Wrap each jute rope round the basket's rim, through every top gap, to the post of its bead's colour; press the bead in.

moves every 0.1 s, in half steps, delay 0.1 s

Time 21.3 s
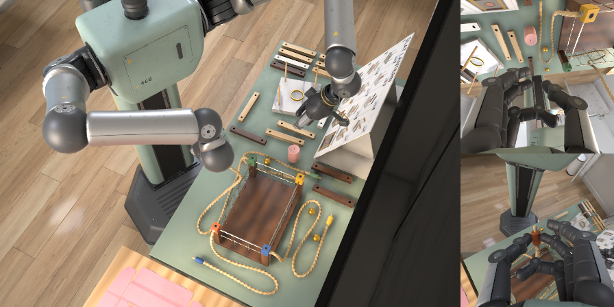C558 R465770429484568571582469548011t500483647i523524647m500512647r477479597e401703393 L532804464457589514445486418015t500516645i523481646m500484647r477522598e552712525

R472406430533576509500e355584446
R480404436529572506500e372594461
R499400450527566501500e404588478
R522396467523558498500
R547390482522548496500
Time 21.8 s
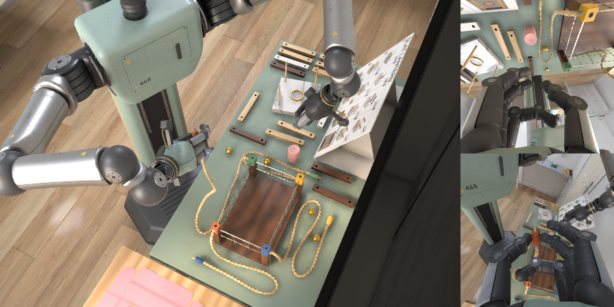C558 R462743412535547581593470478011t500483647i523524647m500512647r477479597e365725381 L532804464457589514445486418015t500516645i523481646m500484647r477522598e553712526

R564388493518542495500
R573384499517540492500
R570386501515540492500
R570386503515540492500
R568386502515538490500
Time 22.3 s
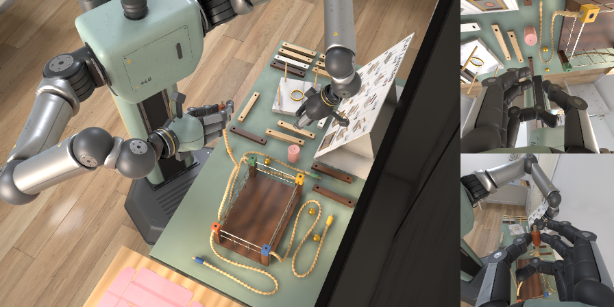C558 R482710409569531566573472437011t500483647i523524647m500512647r477479597e369731379 L532804464457589514445486418015t500516645i523481646m500484647r477522598e553712525

R570384501515540490500
R572384501513540491500e547456511
R572384501513540491500e569456515
R572384503513540491500e607474519
R572386503515540492500e633478530
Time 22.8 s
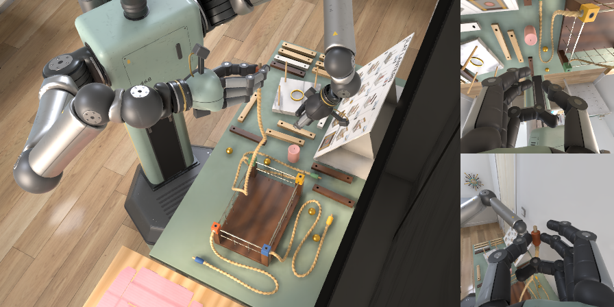C558 R500681408589519543546477414011t500483647i523524647m500512647r477479597e381723381 L532804464457589514445486418015t500516645i523481646m500484647r477522598e552712525

R568398502513538491500e619470541
R543436503507524496500e572476532
R511478505501510498500
hold
R492500498
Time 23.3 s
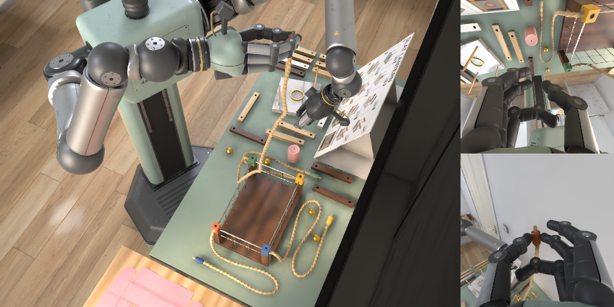C558 R513664408596512524526482405011t500483647i523524647m500512647r477479597e404717388 L532804465457589514445486418015t500516645i523481646m500484647r477522598e553712525

hold
hold
R500500506
R498500506 L498498499
hold
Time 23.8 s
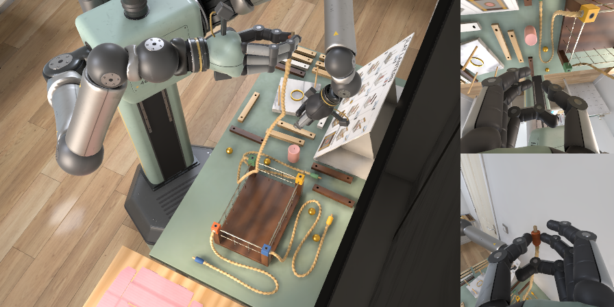C558 R513664408596512524526482405011t500483647i523524647m500512647r477479597e404717388 L532804464457589514445486418015t500516645i523481646m500484647r477522598e553712525

hold
R496498501
L496498501
R501490502502502501500
R527450501507516496500e543474531
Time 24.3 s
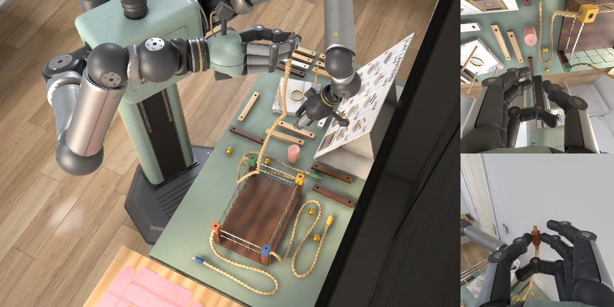C558 R513664408596512524526482405011t500483647i523524647m500512647r477479597e404717388 L532804464457589514445486418015t500516645i523481646m500484647r477522598e553712525

R549416501510528492500e570452555
R542436507507522496500e549456547
R523478508502510501500e521480522 L499498504
R552514506500502508500 L494496500
R594536511498496514500 L490494497
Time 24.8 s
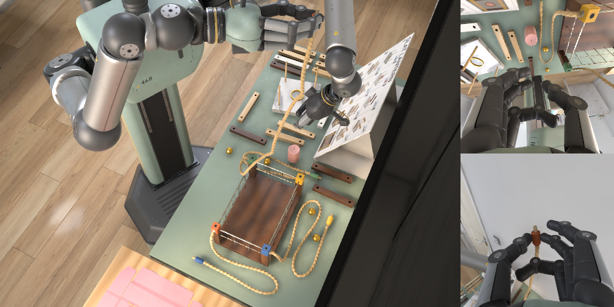C558 R523653409599510511512487402011t500483647i523524647m500512647r477479597e414708397 L532804464457589514445486418015t500516645i523481646m500484647r477522598e553712525

R603554524493492517500 L494498500
R578566532485488517500 L496498501
R528574533476482512500
R483586533469474508500 L492496500
R443600532462468504500
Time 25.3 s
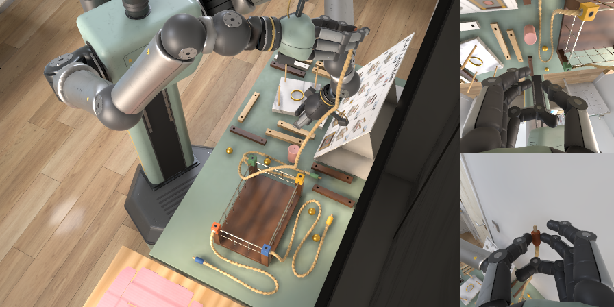C558 R543671416595526520526476407011t500483647i523524647m500512647r477479597e425705407 L531804464456589514445486418015t500516645i523481646m500484647r477522598e552712525

R423606533456464502500e457572430
R415608537454462502500e432552431
R414612543453460504500e419534440
R415614545453458506500e430534454
R420614540453460506500e439528465
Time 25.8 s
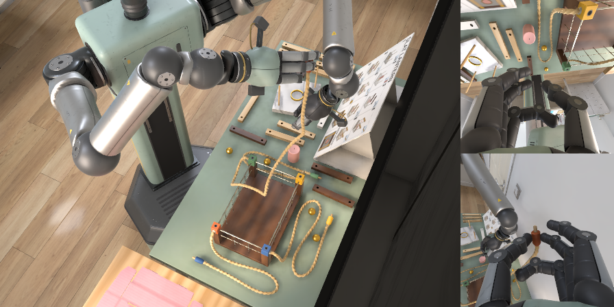C558 R520703427583542538556441442011t500483647i523524647m500512647r477479597e408723387 L531804464457589514445486418015t500516645i523481646m500484647r477522598e552712525

R433618533455460506500e449516476
R443624528452460508500e463514484
R454628523450460509500e477504492
R466634520449462511500e486490498
R475634516451464511500e501492502
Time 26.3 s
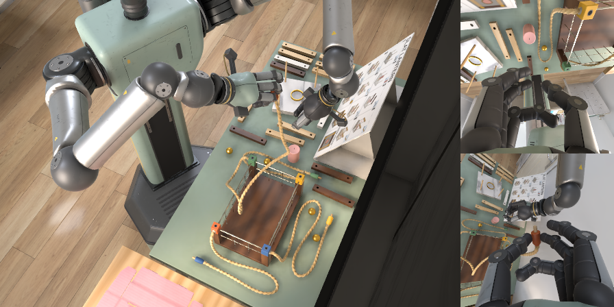C558 R507735434567562541571430490011t500483647i523524647m500512647r477479597e399726383 L531804464457589514445486418015t500516645i523481646m500484647r477522598e552712525

R477638516449462513500e519496507
R479636515449462513500e526490511 L496496499
R480634513447462512500e529476516 L495494495501498498500
R480626511447462512500e540476521 L492492485503498497500
R481620509447462512500e555486527 L486488475505500497500
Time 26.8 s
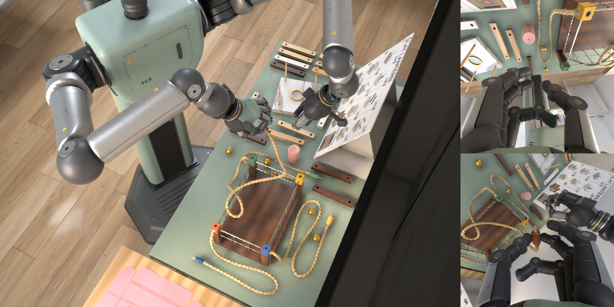C558 R502773437546585525571448547011t500483647i523524647m500512647r477479597e403723385 L530803463457589514445487417015t500516645i523481646m500484647r477522598e552712525

R486612506447462512500e562476538 L481484462507500496500
R487610503445460512500e567464550 L478480450510500492500
R487604501443460511500e574472556 L475476447513500491500
R487594503447464510500 L474476449510500492500
R491554504467478506500 L482484468505500495500
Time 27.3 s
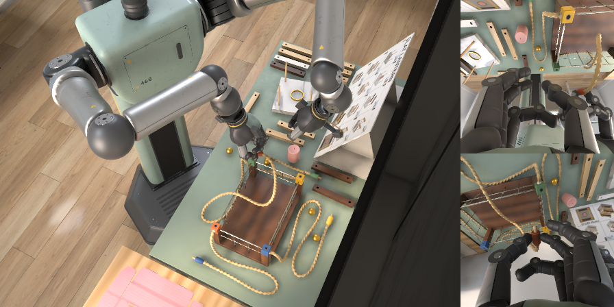C558 R498804438532594492549491587011t500483647i523524647m500512647r477479597e420716396 L526798451462590522445498417015t500516645i523481646m500484647r477522598e547707509

R495518503 L492494490502500499500
R498500501498498499500
hold
hold
hold
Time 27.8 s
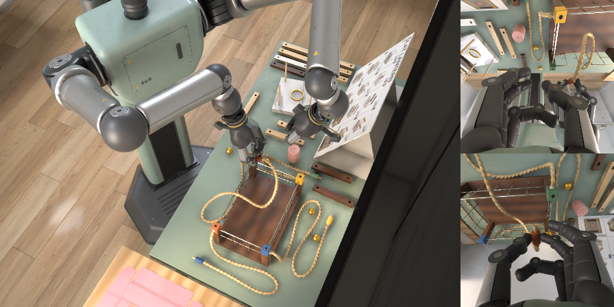C558 R498809438531594485543501590011t500483647i523524647m500512647r477479597e426716401 L525797448463590524445500417015t500516645i523481646m500484647r477522598e544705503

hold
R496496501
R494496498
hold
L496498501
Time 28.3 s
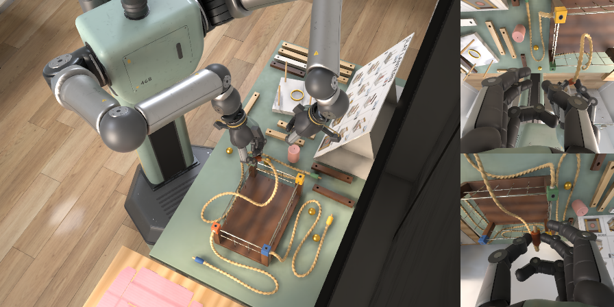C558 R498808438531594485543501590011t500483647i523524647m500512647r477479597e426716401 L525797448463590524445500417015t500516645i523481646m500484647r477522598e544705503

hold
hold
hold
hold
hold
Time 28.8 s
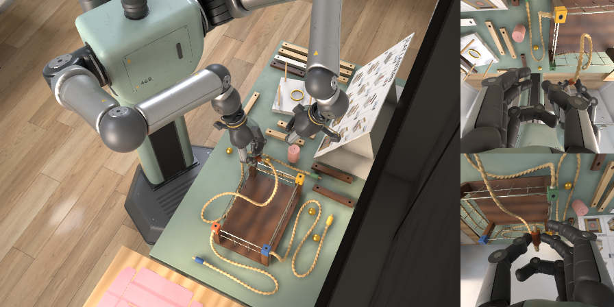C558 R498808438531594485543500590011t500483647i523524647m500512647r477479597e426716401 L525797448463590524445500417015t500516645i523481646m500484647r477522598e544705503

hold
hold
hold
hold
hold
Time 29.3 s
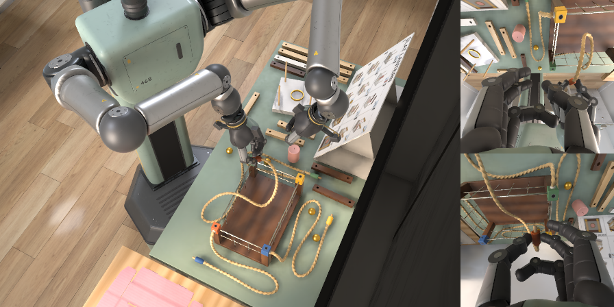C558 R498808438531594485543500590011t500483647i523524647m500512647r477479597e426716401 L525797448463590524445500417015t500516645i523481646m500484647r477522598e544705503

R505440483471474507500 L502504515498500501500
R511380466441448513500 L508510531495500503500
R514352462425438515500 L512512541493500504500
R511354461425438515500e482394582 L512512541490500506500
R510360457428440513500e460392584 L511510534493500504500
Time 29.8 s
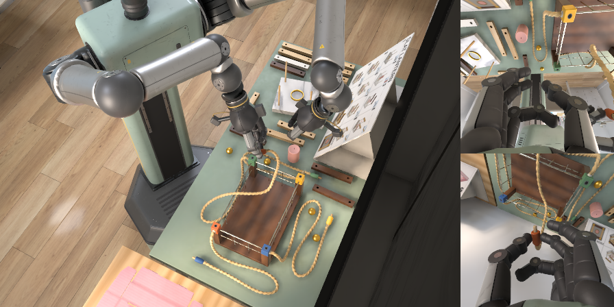C558 R501784430534585459507541591011t500483647i523524647m500512647r477479597e427700412 L527800454461590520445495417015t500516645i523481646m500484647r477522598e548707510

R508368455430442514500e451412563 L509510529493500502500
R507370452430440514500 L507510527495500505500
R510372447430438514500 L509510527495500505500
R515376440427438515500 L508508523495500503500
R516382434425438515500 L503506518
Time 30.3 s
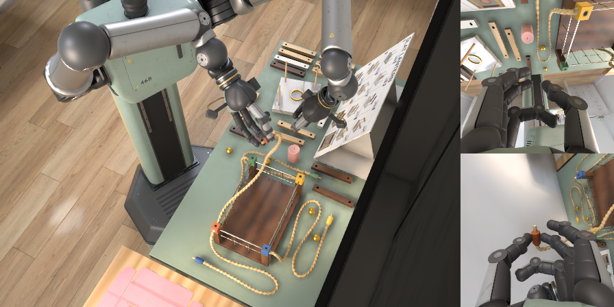C558 R505749416556555438459583537011t500483647i523524647m500512647r477479597e412678425 L530803462457589515445487417015t500516645i523481646m500484647r477522598e552711522

R514400433432442512500e409496448 L501502511498500501500
R514420433441448511500e407512437 L499500504
R516432434445452512500e411528430
R516434434445454510500e412540428
R516434436450454509500e419546434 L498498501
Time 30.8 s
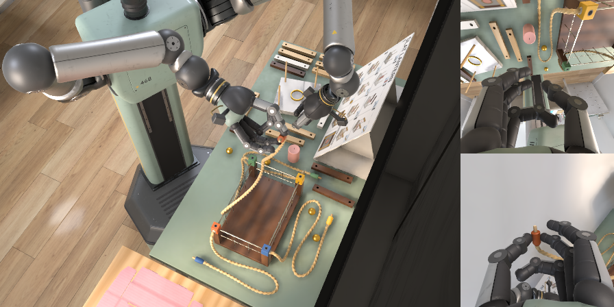C558 R511722396582527450450575458011t500483647i523524647m500512647r477479597e383680409 L531804464456589514445486417015t500516645i523481646m500484647r477522598e553713526

R516430436452456510500e430546445
R517418430452458510500e449538459
R519412431457462507500e471526476
R517410438470472504500
R517412447482484503500
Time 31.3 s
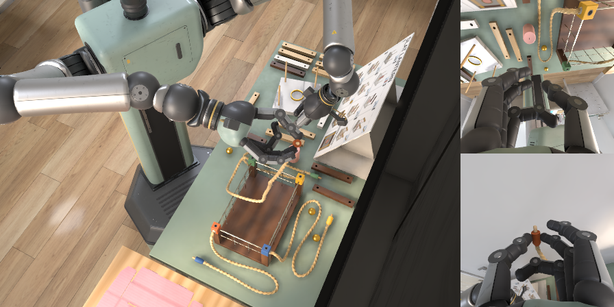C558 R516703380594518471465549420011t500483647i523524647m500512647r477479597e372687401 L531804464456589514445486417015t500516645i523481646m500484647r477522598e553713526

R515412454
R514412458498498499500
R513412460
R512412456
R512412456
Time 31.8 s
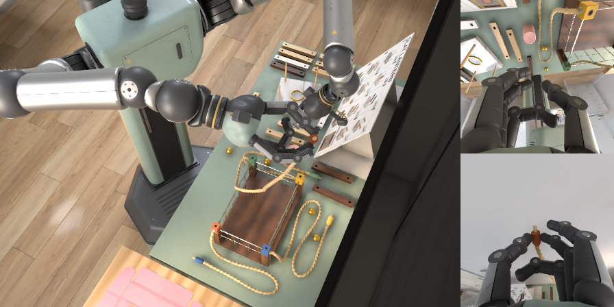C558 R521680367595518475469545416011t500483647i523524647m500512647r477479597e378685403 L531804464456589514445486417015t500516645i523481646m500484647r477522598e553713526

R510426463
R502460484
R506498508502504499500
R525536538514514495500
R544564560524522494500e528494512
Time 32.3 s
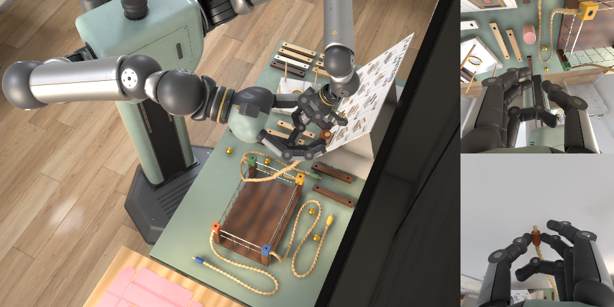C558 R524670362595518473467547418011t500483647i523524647m500512647r477479597e387683406 L531804464456589514445486417015t500516645i523481646m500484647r477522598e553713526

R549576570529526493500
R543576570529528493500
R532578571533530494500
R518582569537532494500
R506584568542536491500
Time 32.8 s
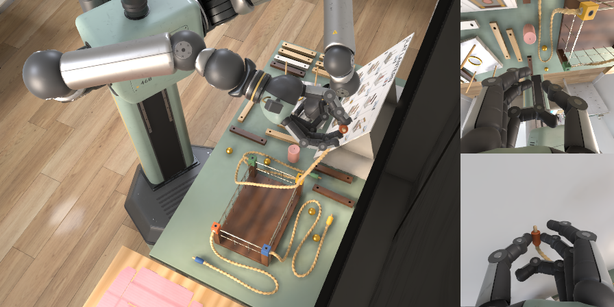C558 R537693382585525454452571449011t500483647i523524647m500512647r477479597e399681412 L531804464456589514445486417015t500516645i523481646m500484647r477522598e553712526

R499586570544540489500e564500538
R495586571546542490500
R492570558539536492500
R492538531521520498500
R494510507
